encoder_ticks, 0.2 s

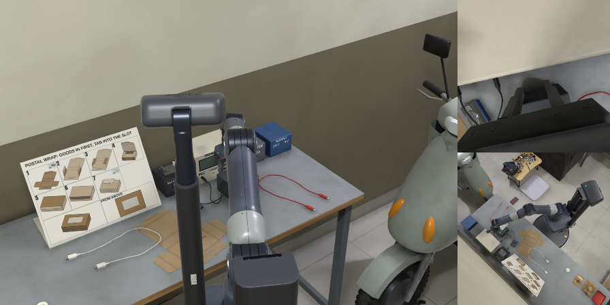R joints 4 65 38 8 68 -37, 738 -13 68, 17 11 -98, 51 -86 -1, 45. Torso joints 505. Base. Camera -1000 165 1241, 84 -9 -53, -12 -99 -2
2088,2788,2477,2137,2817,1631,45,505,0,0,2048

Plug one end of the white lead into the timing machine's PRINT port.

2094,2770,2513,2139,2800,1622,45,505,0,0,2048
